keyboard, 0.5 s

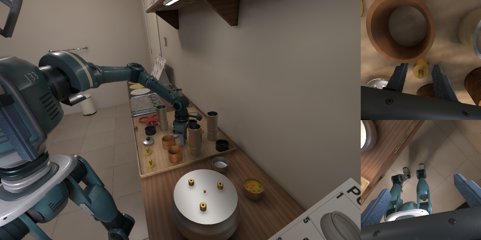R -221 120 109, 0 100 0, -31 0 -95, 110. L -23 519 724, -1 100 0, -27 0 -96, 41. Base. Camera 1364, -4 48 88, 100 8 0

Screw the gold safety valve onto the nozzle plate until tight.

L> x40
